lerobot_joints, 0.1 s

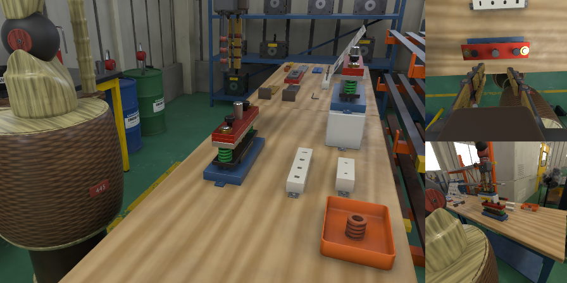R joints -35 0 23 102 0 55 23, 435 280 279, 1 0 -100, 20 -98 1, 50. Torso joints 258. Base. Camera 870 -489 430, -49 78 -39, 85 53 -1
{"j1.pos": -34.8, "j2.pos": -0.2, "j3.pos": 23.0, "j4.pos": 102.3, "j5.pos": -0.4, "j6.pos": 54.5, "j7.pos": 23.5, "grip.pos": 38, "t1.pos": 258.0, "forward.pos": 0.0, "left.pos": 0.0, "turn_left.pos": 0.0}

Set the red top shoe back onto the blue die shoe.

{"done": true}
